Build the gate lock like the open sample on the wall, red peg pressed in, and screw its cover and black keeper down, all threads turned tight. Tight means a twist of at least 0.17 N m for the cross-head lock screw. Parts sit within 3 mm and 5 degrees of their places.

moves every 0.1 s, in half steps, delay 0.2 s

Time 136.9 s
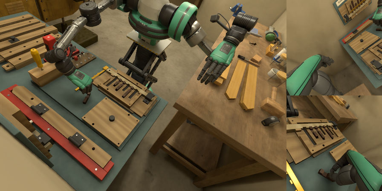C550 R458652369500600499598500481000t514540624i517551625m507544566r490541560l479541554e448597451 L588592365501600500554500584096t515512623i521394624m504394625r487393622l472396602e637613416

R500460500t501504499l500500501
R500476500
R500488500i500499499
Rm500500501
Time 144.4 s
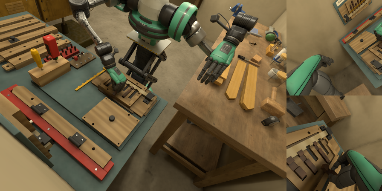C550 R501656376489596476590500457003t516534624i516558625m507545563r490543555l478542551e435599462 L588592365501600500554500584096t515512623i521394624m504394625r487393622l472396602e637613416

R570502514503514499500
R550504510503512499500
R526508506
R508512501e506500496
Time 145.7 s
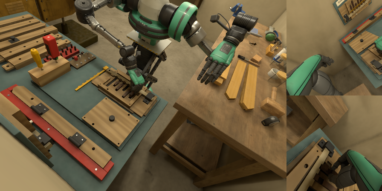C550 R520660381487597479584500445003t516534624i516558625m507545563r490543555l478542551e442600456 L588593365501600500554500584096t515512623i521394624m504394625r487393622l472396602e637613416

R501512503
R503510503
R503506503
R503502503
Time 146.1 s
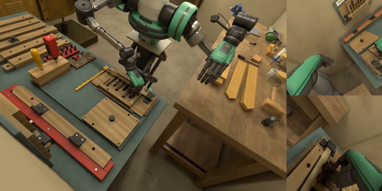C550 R520662381487597478584499445003t516534624i516558625m507545563r490543555l478542551e442602456 L588592365501600500554500584096t515512623i521394624m504394625r487393622l472396602e637613416

R501500503
hold
hold
hold
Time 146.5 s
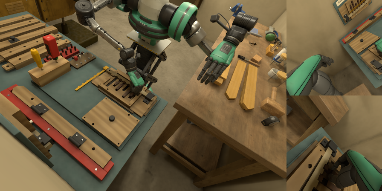C550 R521663381487597478584499445003t516534624i516558625m507545563r490543555l478542551e442602456 L588592365501600500554500584096t515512623i521394624m504394625r487393622l472396602e637613416

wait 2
Rt501506498i501495498
Rt501500500i500499500
Rt500499500i500501500
Rt500498500i500501500
Rt500498500i500502500
Rt500497500i499503500
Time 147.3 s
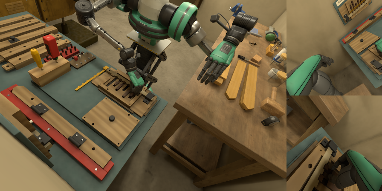C550 R521663381487597478584499445005t515532624i516559626m507545563r490543555l478542551e442602456 L588592365501600500554500584096t515512623i521394624m504394625r487393622l472396602e637613416

hold
Ri499504500
hold
Rt500498500i499505500
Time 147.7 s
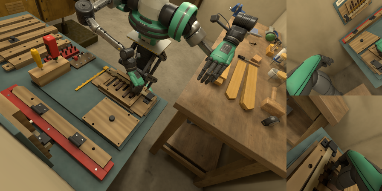C550 R521663381487597479584499445007t515530624i516560625m507545563r490543555l478542551e442602456 L588592365501600500554500584096t515512623i521394624m504394625r487393622l472396602e637613416

Rt500497500
hold
R500492500i499506502
R500482500
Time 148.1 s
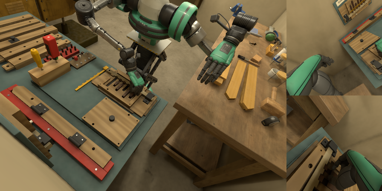C550 R521663381487597479584499445007t515530624i516560624m507545563r490543555l478542551e442602456 L588592365501600500554500584096t515512623i521394624m504394625r487393622l472396602e637613416

R500472500
R500464500t500501500i500501500
R500468500t500502500i500499499m500499505r500498504l500498504
R500484500i500498499m500499504r500499503l500499503
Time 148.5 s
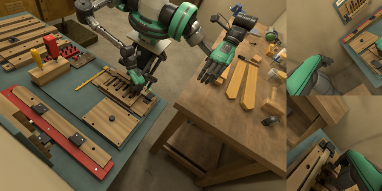C550 R521657381487597478584499445013t515528624i515566626m507545563r490543555l478542551e441600456 L588592365501600500554500584096t515512623i521394624m504394625r487393622l472396602e637613416

Rm499499507r500498506l501498506
Rm499500504r500499504l501500503
Ri500499500m500501504l500500503
R487500501500504500500t500493500i500506500m500500502r500500502l500500502
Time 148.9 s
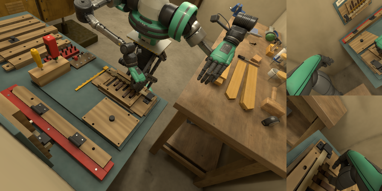C550 R521655381487597478584499445009t515530624i515565625m506543570r490540562l478540556e441599456 L588592365501600500554500584096t515512623i521394624m504394625r487393622l472396602e637613416

R464500503501512498500t500487500i500512500m500500502r500500502
R436500502501520498500t500483500i500516500m500500502r500500502e466494529
R413500505503528499500t500482500i500517500m500500502r500500502l501500501e456490538
R399498508503534499500t500482500i500517500m500500502r500500502
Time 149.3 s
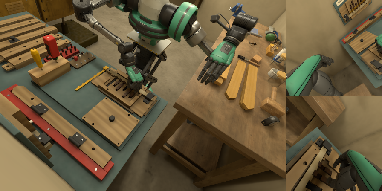C550 R513655382486597480579499438027t515518624i515576625m506544572r490540564l478540558e437599460 L588593365501600500554500584096t515512623i521394624m504394625r487393622l472396602e637613416

R397500514503536499500t500482500i500517500
R400498517503538499500t500485500i500515499l500499501
R405498521502538496500
R407498526502536496500e464494561
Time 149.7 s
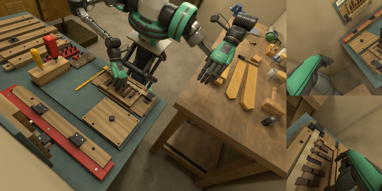C550 R491655384483597486559499419062t515495624i515599625m506544574r490540566l479539559e427598471 L587592365501600500554500584096t515512623i521394624m504394625r487393622l472396602e637613416

R408500533503536497500e466490562
R410500539503536497500
R415502543503536497500
R420498547502536496500
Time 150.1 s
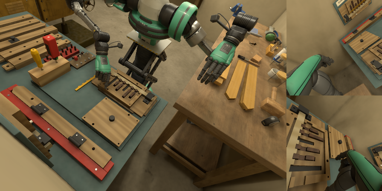C550 R468655393483598492531498405067t515491624i515602625m506544574r490540566l479539560e419597486 L588593365501600500554500584096t515512623i521394624m504394625r487393622l472396602e637614416

R423500555502538496500
R427500561501538498500
R430500564501536498500e488490575
R432500569502536496500e491486579
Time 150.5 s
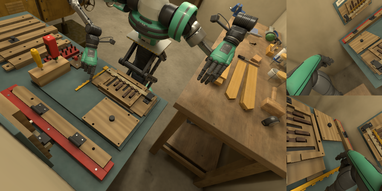C550 R454655404485599497507498400067t515491624i515602625m506544574r490540566l479539560e415597502 L588592365501600500554500584096t515512623i521394624m504394625r487393622l472396602e637613416

R436502575502536496500e496484583
R442504582502536496500
R443504585500536496500
R448510589500536496500
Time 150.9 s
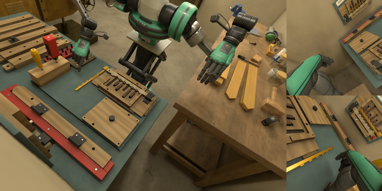C550 R440656421487599501479498402067t515491624i515602625m506544574r490540566l479539560e414594521 L588592365501600500554500584096t515512623i521394624m504394625r487393622l472396602e637613416

R454514591502534496500
R460516585501530498500
R467516573501526498500
R476514557501520498500
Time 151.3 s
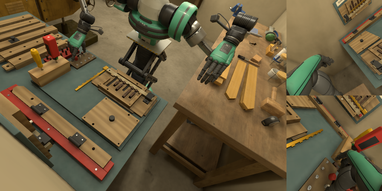C550 R429658440491600503455498411067t515491624i515602625m506544574r490540566l479539560e419591540 L588592365501600500554500584096t515512623i521394624m504394625r487393622l472396602e637613416

R484510539501514498500
R491506522500508500500
R496502509
hold
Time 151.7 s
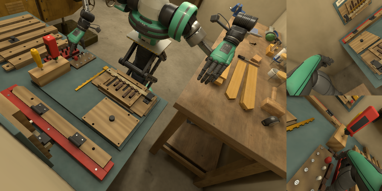C550 R426661450492600503445498417067t515491624i515602625m506544574r490540566l479539560e423589548 L588592365501600500554500584096t515512623i521394624m504394625r487393622l472396602e637613416

hold
hold
R500522500
R502542501501500498500
R502536501
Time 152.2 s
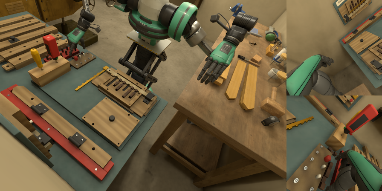C550 R425663450492600503445499416067t515491624i515602625m506544574r490540566l479539560e422589548 L588592365501600500554500584096t515512623i521394624m504394625r487393622l472396602e637613416

R500520500
hold
R500502500
hold
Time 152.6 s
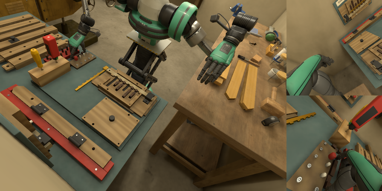C550 R426668450493600504445499416067t515491624i515602625m506544574r490540566l479539560e422590546 L587592365501600500554500584096t515512623i521394624m504394625r487393622l472396602e637613416

hold
Rt500505500i500492501
hold
Rt500505500i500494500
Rt500502501i500499501
Rt500507502i500495502m500500498r500500499l500500499
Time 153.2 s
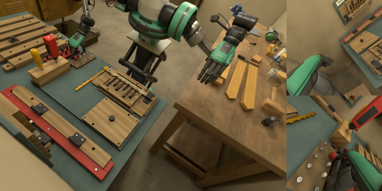C550 R426668450493600504445499416060t515495624i515596625m506544574r490540566l479539560e422590546 L588592365501600500554500584096t515512623i521394624m504394625r487393622l472396602e637613416

Rt500511502i500489502m500500497r500500497l501500497
Rt500512501i500487501m500500497
Rm500500497r500500497l501501497
Ri501489501m500500497r500500497l501501497
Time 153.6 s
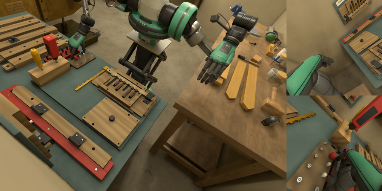C550 R426668450493600504445499416058t515496625i515595626m506544572r490540564l479539558e422590546 L588592365501600500554500584096t515512623i521394624m504394625r487393622l472396602e637613416

Ri501490501m500500497r500500497
Rm500500497r500500497l500500498
hold
R500494500t500511502m500500497r500501497l500500498
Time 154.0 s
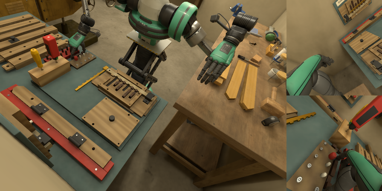C550 R426668450493600504445499416058t515497625i515595626m506544568r490540560l479540554e422590546 L588592365501600500554500584096t515512623i521394624m504394625r487393622l472396602e637613416

R500488500
R500480500m500500497l500501498
R500474500
R501470498m500501498r499501499l500501499
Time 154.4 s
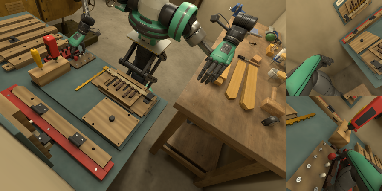C550 R426666450493600504445499416058t515496625i515595626m506544564r490541557l479540552e422590547 L588592365501600500554500584096t515512623i521394624m504394625r487393622l472396602e637613416

R500470500
R500476500
Rr500502499l500501500
hold
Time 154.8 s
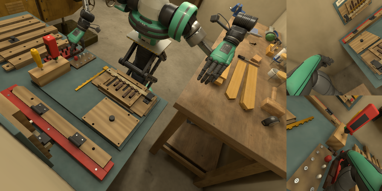C550 R426660450493600504445499417059t515496625i515595626m506545563r490542557l478541551e423588549 L588592365501600500554500584096t515512623i521394624m504394625r487393622l472396602e637613416

hold
R508482492
R517466479
R532462459
